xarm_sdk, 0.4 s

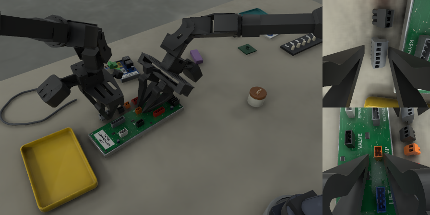R 354 133 25, -20 62 -76, 96 28 -3, 17. L 378 223 17, -1 -1 -100, -96 -27 1, 27. Camera -86 276 506, 64 -27 -72, -38 -92 1
right.set_servo_cartesian([354.3, 132.8, 24.9, -177.8, -40.6, 104.8])
right.set_gripper_position(218)
left.set_servo_cartesian([377.5, 222.6, 17.3, 179.5, -0.6, -74.2])
left.set_gripper_position(350)

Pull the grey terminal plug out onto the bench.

right.set_gripper_position(300)
left.set_servo_cartesian([376.5, 223.6, 16.7, 179.2, -0.2, -74.1])
left.set_gripper_position(372)
